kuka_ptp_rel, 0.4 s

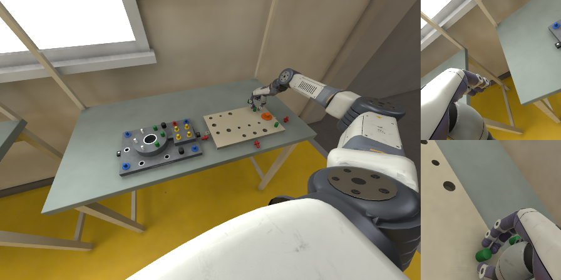R joints 59 73 -64 64 107 -51 -39, 576 -572 44, 0 0 -100, 94 34 0, 20, tips 15 27 125, 24 63 126, 6 62 126, -10 40 66, -21 39 60. L joints -7 83 53 127 91 -100 32, 373 399 325, 0 0 -100, -100 0 0, 96, tips 15 12 123, 21 -106 124, 4 -106 125, -13 -107 122, -28 -104 102. Torso joints 687. Base. Head -28 50. Camera 118 -37 542, 56 -30 -77, -47 -88 0

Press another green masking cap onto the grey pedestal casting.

R: PTP_REL {A1 -0.34, A2 -0.21, A3 0.03, A4 -0.23, A5 0.11, A6 0.30, A7 -0.22}
R: GRIP(0.0)
R: SET_thumb({thumb_x 0.1, thumb_y 4.4, thumb_z -0.2})
R: SET_index({index_x 0.1, index_y -7.5, index_z 0.2})
R: SET_middle({middle_x 0.0, middle_y -7.4, middle_z 0.2})
L: PTP_REL {A1 -0.01, A2 0.06, A3 -0.02, A4 0.01, A5 0.02, A6 0.04, A7 0.05}
